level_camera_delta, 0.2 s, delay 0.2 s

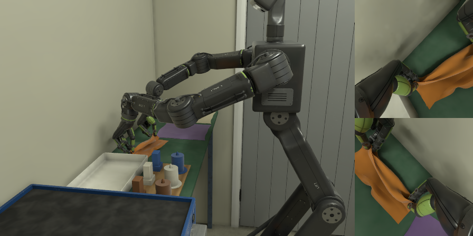R -134 500 1447, 38 92 -3, -92 38 7, 0, tips 16 31 124, 24 46 124, 7 47 125, -10 43 56, -22 42 51. L -208 502 1266, 33 94 -11, 87 -34 -34, 0, tips 14 -41 123, 23 -52 126, 2 -50 123, -10 -43 56, -22 -42 51. Base. Camera 532, -1 28 96, 100 2 0

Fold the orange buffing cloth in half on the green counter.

R477500505500500500499t504539482i493483491m496482488r500500500l500500500 L500500500t506469484i495520491m503509494r500500500l500500500 B500500500
